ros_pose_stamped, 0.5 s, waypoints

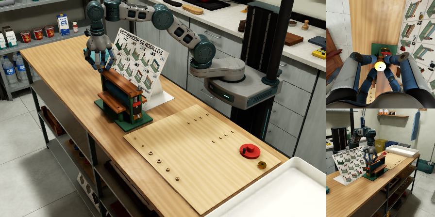R 655 -267 199, 0 0 -100, -78 63 0, 36, tips 0 -28 158, 27 0 158, 0 27 158, -28 0 158. Base. Camera 1209 986 875, -48 -67 -56, -81 59 0
pose: {position: {x: 0.6551, y: -0.2673, z: 0.1990}, orientation: {x: -0.432, y: 0.902, z: -0.002, w: 0.001}}
gripper: {position: 0.0360}
thumb: {thumb_x: 0.0000, thumb_y: -0.0275, thumb_z: 0.1578}
index: {index_x: 0.0273, index_y: 0.0000, index_z: 0.1577}
middle: {middle_x: 0.0000, middle_y: 0.0274, middle_z: 0.1576}
ring: {ring_x: -0.0277, ring_y: 0.0000, ring_z: 0.1576}
base: {forward: 0.0000, left: 0.0000, turn_left: 0.000}

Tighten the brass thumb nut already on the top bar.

pose: {position: {x: 0.6551, y: -0.2677, z: 0.1990}, orientation: {x: -0.251, y: 0.968, z: 0.000, w: 0.001}}
gripper: {position: 0.0101}
thumb: {thumb_x: 0.0000, thumb_y: -0.0224, thumb_z: 0.1579}
index: {index_x: 0.0188, index_y: 0.0000, index_z: 0.1579}
middle: {middle_x: 0.0000, middle_y: 0.0176, middle_z: 0.1576}
ring: {ring_x: -0.0224, ring_y: 0.0000, ring_z: 0.1578}
